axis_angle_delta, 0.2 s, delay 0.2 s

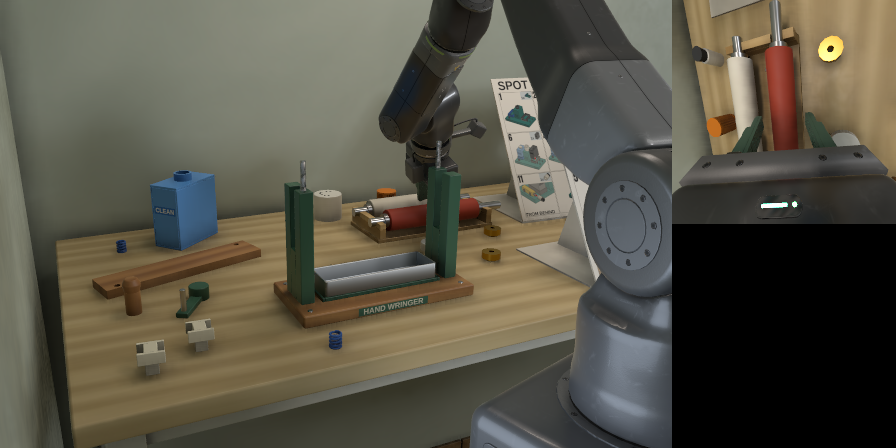R 643 -332 876, 25 -33 -91, -91 24 -34, 60. Base. Camera -160 549 1230, 74 -60 -32, -63 -78 0

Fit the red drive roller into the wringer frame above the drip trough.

position: 0.6 -0.8 -2.0; rotation: 0.68 0.74 0.00 0.1; gripper: 2.0
base: 0.0 0.0 0.0
